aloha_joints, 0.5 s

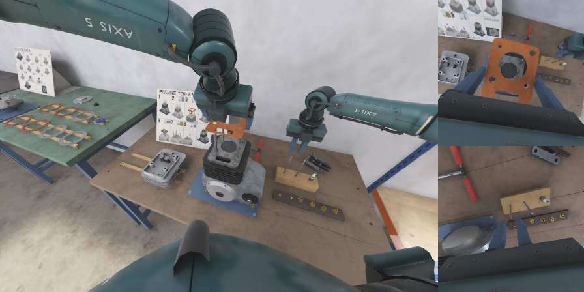R joints 93 62 -100 94 -90 83 59, 475 -356 185, 0 -1 -100, -45 -89 1, 20. L joints 132 8 -110 103 -79 57 66, 439 -77 366, 45 -22 -86, -46 -89 -1, 100. Torso joints 349. Base. Head -7 43. Camera 112 -11 582, 73 -9 -68, -13 -99 0
[2.308, 0.135, -1.922, 1.794, -1.379, 0.988, 1.150, 0.91, 1.627, 1.084, -1.744, 1.643, -1.563, 1.454, 1.026, 0.19, 0.349, 0.000, 0.000, 0.000, -0.127, 0.749]

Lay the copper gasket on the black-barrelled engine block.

[2.283, 0.105, -1.990, 1.834, -1.453, 0.910, 1.230, 0.84, 1.628, 1.085, -1.743, 1.643, -1.563, 1.455, 1.026, 0.19, 0.349, 0.000, 0.000, 0.000, -0.124, 0.749]
